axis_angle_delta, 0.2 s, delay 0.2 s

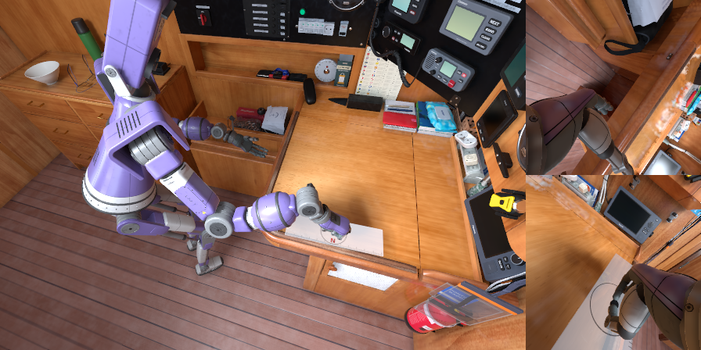R 497 -546 119, -1 0 -100, 76 -65 0, 4, tips 18 33 106, 18 60 108, 7 45 63, -10 43 56. L 493 6 77, 53 -83 19, -37 -3 93, 96, tips 15 12 123, 21 -106 124, 4 -106 125, -13 -107 121. Camera 140 -800 958, 24 57 -78, 88 -46 -6

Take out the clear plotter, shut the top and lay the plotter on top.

right position: 7.2 6.9 -1.3; rotation: 0.39 -0.83 0.39 0.2; gripper: 0.0; thumb: 0.1 0.7 -0.4; index: 0.1 -0.7 -0.4; middle: 0.0 0.0 0.0; ring: 0.0 0.0 0.0
left position: -0.7 0.0 0.0; rotation: -0.77 -0.35 -0.54 0.2; gripper: 9.6; thumb: 0.0 0.0 0.0; index: 0.0 0.0 0.0; middle: 0.0 0.0 0.0; ring: 0.0 0.0 0.1
